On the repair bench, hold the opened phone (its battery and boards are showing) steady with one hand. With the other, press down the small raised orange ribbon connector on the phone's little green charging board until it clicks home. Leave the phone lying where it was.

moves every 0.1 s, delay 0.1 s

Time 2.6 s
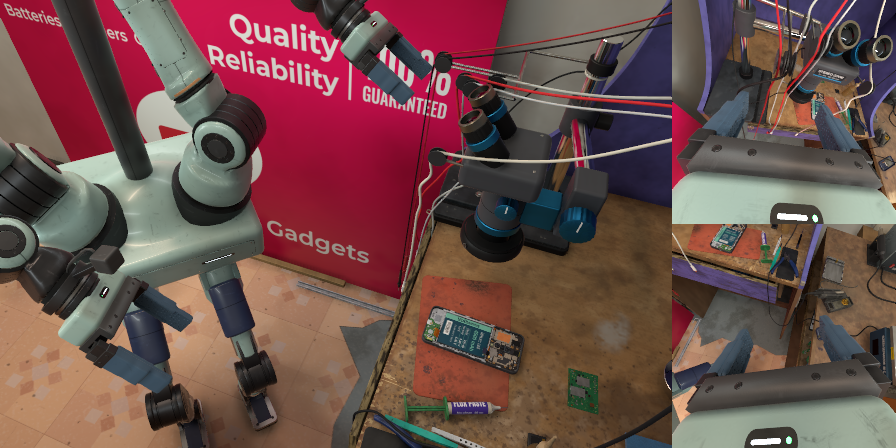C548 R450656332573565481499473404094e356575377 L535625436575553459460487409094e417580457

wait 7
R507503502501499500460 L495502490500503503500
R515506505502497500460 L488505478500506506500
R526510508503495499460 L481509461500510509500
R534513510503493499460 L475513448499513512500
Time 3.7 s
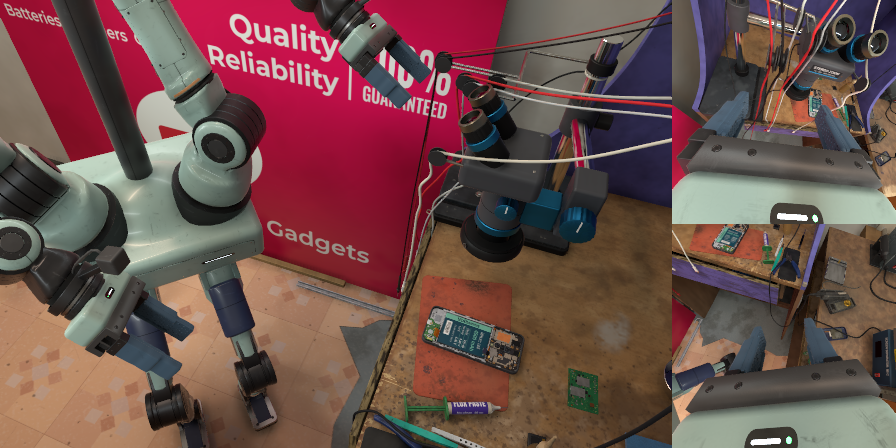C548 R452657332574566483500474403046e357575376 L533626432572555457457486411094e418580456

R540515512504492499460 L472517438499515513500
R544516514504491499483 L471520433498516513500
R545517514504490499500 L473523431499515512500
R546517515505490499500 L476524430498514511500
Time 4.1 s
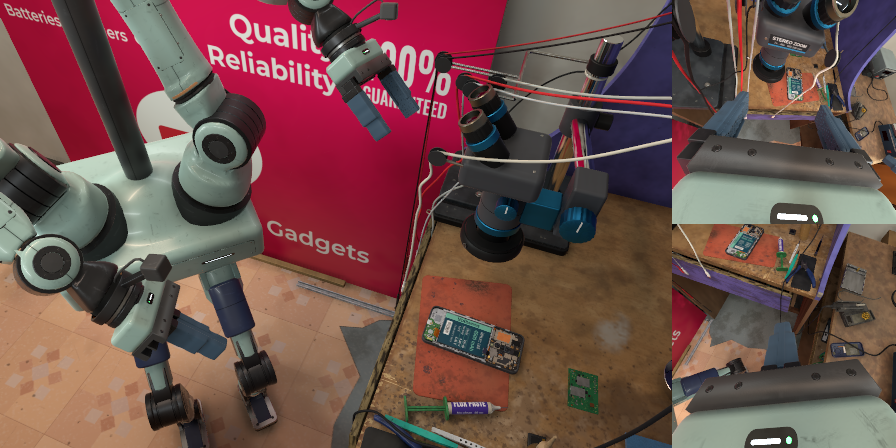C548 R465662336575565492508478403000e366576368 L525631414556563447446479418094e418578452

R545517514505490499500 L481526431499513509500
R546517515505491499500 L486529431499512508500
R546517515505491499500 L492533432499510505500
R546517515505491499500 L499536434499508503500
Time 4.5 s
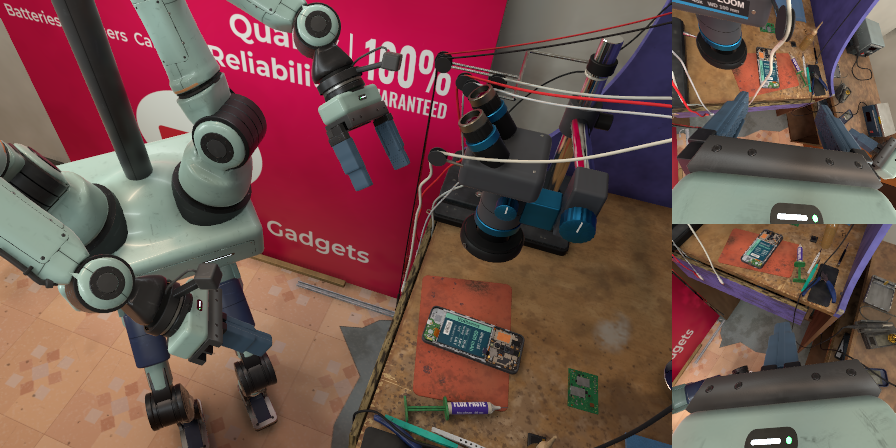C548 R479667341576565504519483403000e379581360 L519639392542568439438472426094e426575452

R545517514504490499500 L507538438
R543516513504491499500 L513539443500503499500
R539515512504491499500 L518537452501500498500
R534513511504493499500 L521536461502498497500e596509502
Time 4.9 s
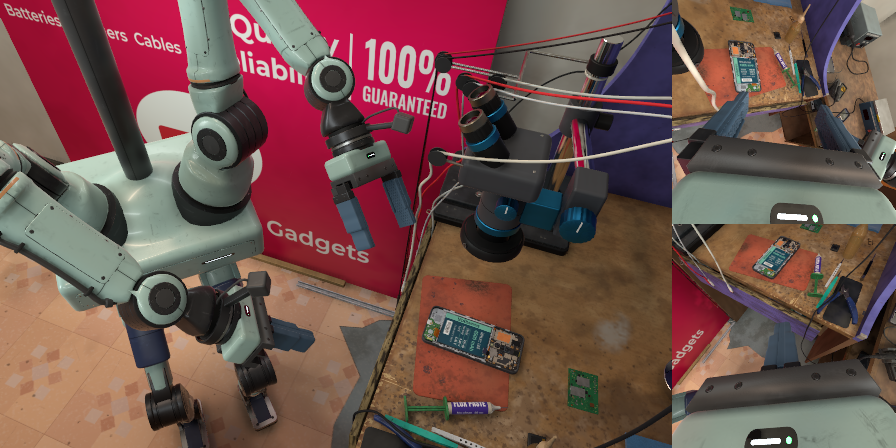C548 R493673345576564514528488405000e392586355 L521651373537568436435470430094e449570453

R531512510503494499500 L523533468503497496500
R532512510503493499500 L530535471504496495500
R537514511504492499500 L539538471504494494500
R541516512504491499500 L549542474506491493500
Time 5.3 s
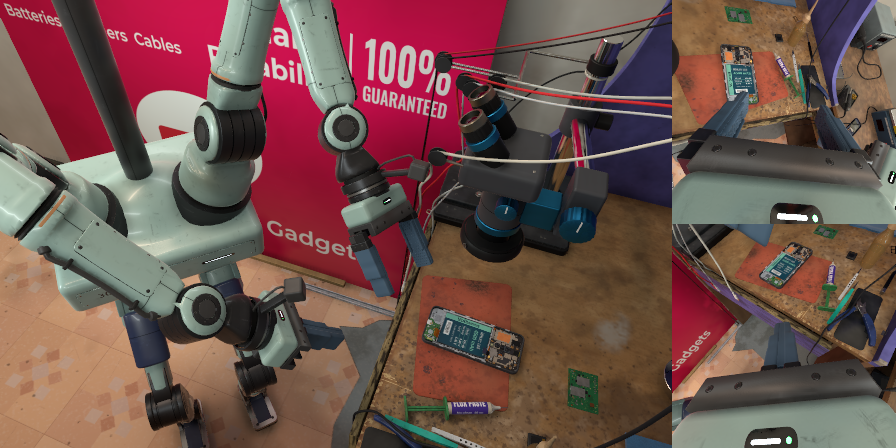C548 R503676348575562522535491407000e402592353 L528661363541568440436475427094e477573452

R544517514505491499500 L556543477507489493500
R544517514505491499500 L560542484508488493500
R544517515505491499500 L563540490509487493500
R542517514504491499500 L563538496509486494500
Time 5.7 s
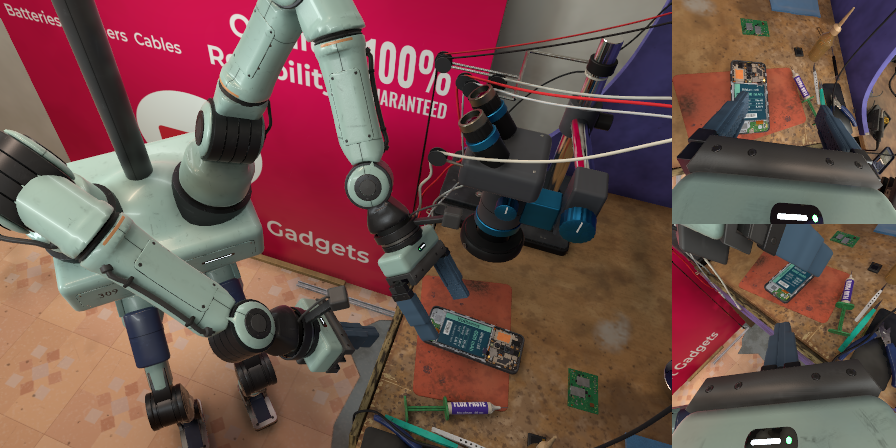C548 R517682352573560533544496411000e415601352 L545675355552569450443485419094e490577431

R540516513504492499500 L560534500509486495500
R534513511503493499500 L553529503508487496500e516525456
R528511509503494499500 L544523505507490497500e512522465
R520508507 L532516505505492498500e509517476
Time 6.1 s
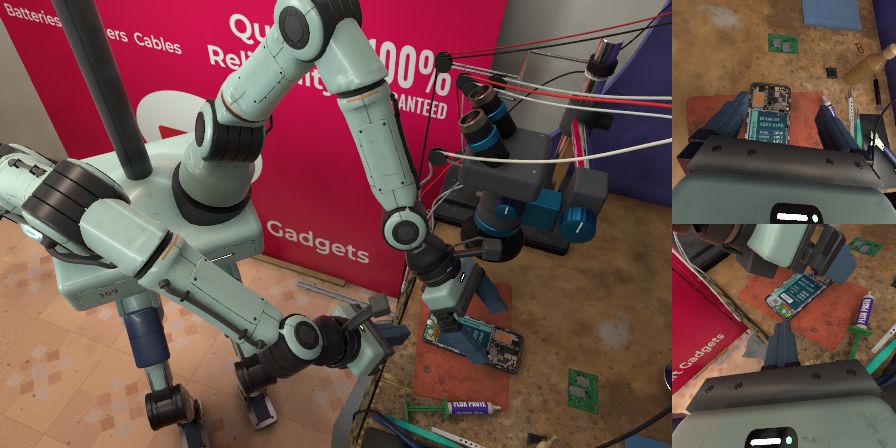C548 R529687356570558542552499415000e427612354 L563685355562570465454496411094e495584412

R514505505502497499500 L522511504
L512506502502497500500
R504501501
R501500500500500500500
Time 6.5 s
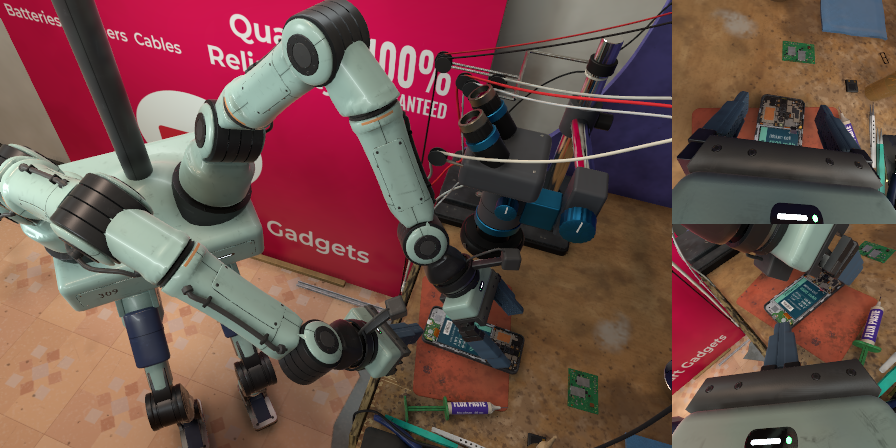C548 R533688358569557546555500417000e432618355 L571689356565571471459500409094e498589405

hold
hold
hold
hold
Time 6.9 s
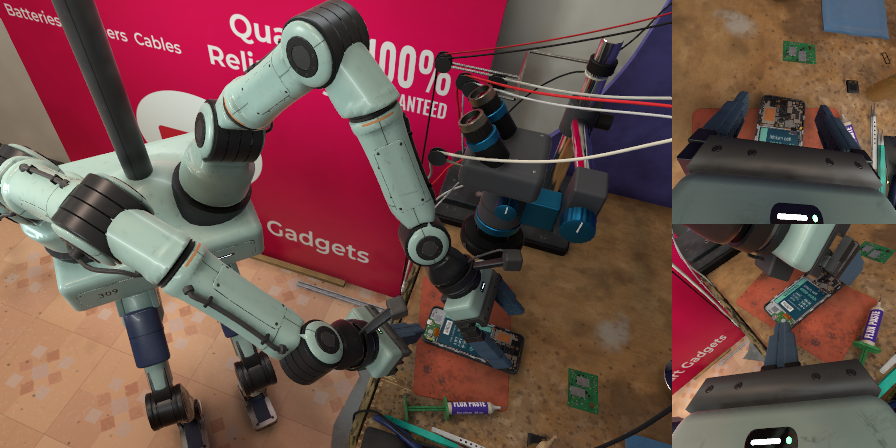C548 R533688358569557545555500417000e432618355 L571689356565571471460500409094e497589405

hold
hold
hold
hold
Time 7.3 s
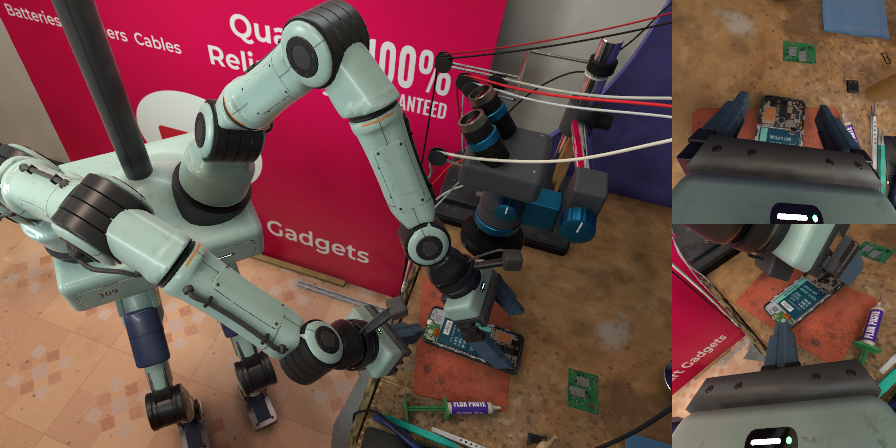C548 R533688358569557545555500417000e432618355 L571689356565571471460500409094e497589405

R504501502 L504503498
R508501504 L508507496500499500500
R513502507 L510512495
R515502508 L509515495
R515501508 L506516497500499500500
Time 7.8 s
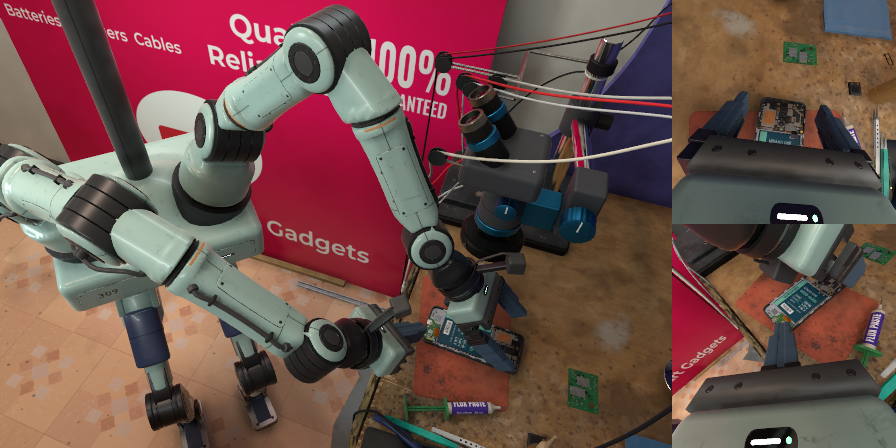C548 R535689359569557545555500417000e433620356 L572690355565571472460500408094e498591403

R512501507 L504514498
hold
hold
R501500501 L500501500
